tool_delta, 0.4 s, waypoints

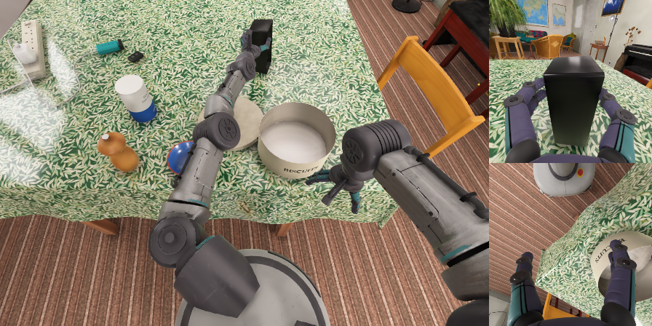R 172 436 174, 0 100 0, -76 0 65, 83, tips 0 -50 96, 8 49 97, -8 49 97. L 40 455 699, 29 6 96, 96 0 -29, 58, tips 0 36 96, 8 -33 97, -8 -32 97. Camera 586, 0 87 49, 100 0 0

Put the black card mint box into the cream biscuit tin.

R500500500 L499474436446500503485t500495500i500505500m500504500
